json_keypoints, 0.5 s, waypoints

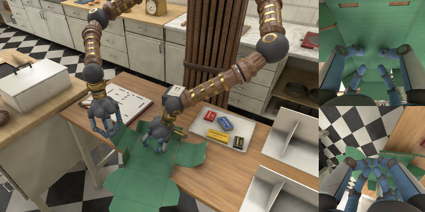R 826 -224 144, 20 21 -96, -81 59 -4, 14, tips 0 -16 179, 17 0 179, 0 17 179, -16 0 179. L 715 -63 30, 4 -36 -93, 62 74 -26, 53, tips 0 36 178, 37 -1 179, 0 -37 179, -37 0 179. Base. Camera 1333 276 863, -69 -33 -65, -41 91 -3
{"right": {"points": [802.2, -249.1, 258.9, 839.3, -234.4, 144.5, 812.0, -214.5, 143.2], "thumb": [0.0, -16.2, 179.0], "index": [16.9, -0.1, 179.4], "middle": [-0.1, 17.2, 179.2], "ring": [-16.5, 0.3, 179.2]}, "left": {"points": [709.7, -20.0, 141.8, 737.7, -36.3, 20.5, 692.1, -90.6, 39.5], "thumb": [0.0, 35.8, 178.0], "index": [37.4, -0.6, 178.6], "middle": [-0.1, -37.2, 179.0], "ring": [-37.0, 0.1, 178.8]}, "base": [0.0, 0.0, 0.000]}

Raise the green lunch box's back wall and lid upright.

{"right": {"points": [870.1, -177.7, 210.3, 907.5, -162.6, 96.8, 891.4, -150.9, 94.9], "thumb": [0.0, -6.9, 178.4], "index": [7.2, 0.0, 179.1], "middle": [-0.1, 8.4, 178.9], "ring": [-7.1, 0.3, 179.0]}, "left": {"points": [708.1, -18.3, 131.1, 738.7, -31.5, 8.3, 686.2, -94.0, 31.2], "thumb": [0.0, 46.8, 182.2], "index": [42.4, 1.5, 181.7], "middle": [-0.1, -37.3, 178.9], "ring": [-37.1, 0.1, 178.8]}, "base": [-0.1, 0.0, 0.000]}
